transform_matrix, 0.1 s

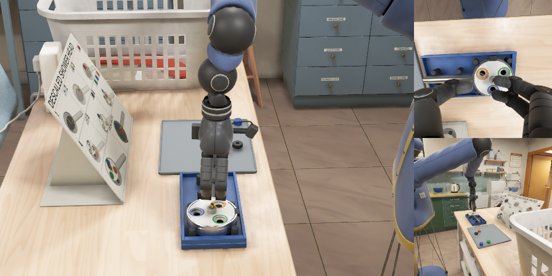R 552 117 91, 1 1 -100, -18 98 0, 36, tips 0 -30 159, 15 29 160, -15 28 160. Base. Camera 290 1280 881, 20 -85 -49, -97 -23 0
matrix: -0.984 -0.176 0.013 0.552 -0.176 0.984 0.007 0.117 -0.014 0.004 -1.000 0.091; gripper: 0.036; thumb: 0.000 -0.030 0.159; index: 0.015 0.029 0.160; middle: -0.015 0.028 0.160
base: 0.000 0.000 0.000

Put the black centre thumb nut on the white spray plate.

matrix: -0.918 -0.396 0.010 0.554 -0.396 0.918 0.007 0.067 -0.012 0.002 -1.000 0.096; thumb: 0.000 -0.031 0.159; index: 0.015 0.028 0.160
base: 0.000 0.000 0.001
